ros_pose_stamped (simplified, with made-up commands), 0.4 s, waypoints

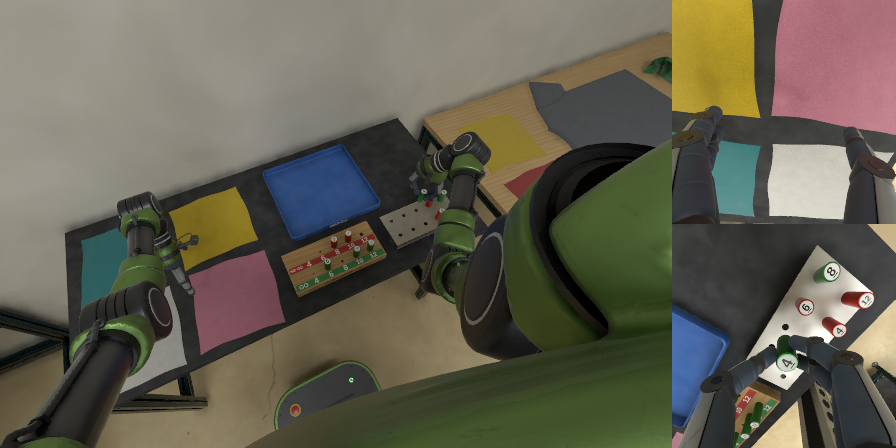R 504 -534 135, 0 0 -100, -79 -62 0, 12, tips 0 -15 145, 12 13 146, -12 15 146. L 600 220 85, 0 0 -100, -100 0 0, 126, tips 0 75 145, 12 -74 147, -12 -74 147. Base. Camera 96 -31 945, 45 -22 -86, -43 -90 0
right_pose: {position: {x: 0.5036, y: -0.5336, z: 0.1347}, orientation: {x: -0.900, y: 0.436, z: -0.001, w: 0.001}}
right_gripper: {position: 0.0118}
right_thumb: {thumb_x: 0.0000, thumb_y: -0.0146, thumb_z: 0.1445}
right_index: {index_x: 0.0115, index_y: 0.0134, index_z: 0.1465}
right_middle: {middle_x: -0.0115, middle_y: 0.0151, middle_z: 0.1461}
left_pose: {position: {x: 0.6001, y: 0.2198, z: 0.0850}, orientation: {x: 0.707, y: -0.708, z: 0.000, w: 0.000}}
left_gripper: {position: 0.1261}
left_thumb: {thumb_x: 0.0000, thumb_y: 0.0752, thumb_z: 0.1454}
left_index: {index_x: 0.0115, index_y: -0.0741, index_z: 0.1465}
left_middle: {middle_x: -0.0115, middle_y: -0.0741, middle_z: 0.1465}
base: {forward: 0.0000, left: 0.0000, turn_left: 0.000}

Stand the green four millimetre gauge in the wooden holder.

right_pose: {position: {x: 0.4832, y: -0.3868, z: 0.1529}, orientation: {x: -0.900, y: 0.436, z: 0.004, w: -0.004}}
right_gripper: {position: 0.0000}
right_thumb: {thumb_x: 0.0000, thumb_y: -0.0026, thumb_z: 0.1395}
right_index: {index_x: 0.0115, index_y: 0.0016, index_z: 0.1416}
right_middle: {middle_x: -0.0115, middle_y: 0.0046, middle_z: 0.1416}
left_pose: {position: {x: 0.6001, y: 0.2202, z: 0.0851}, orientation: {x: 0.707, y: -0.708, z: 0.000, w: 0.000}}
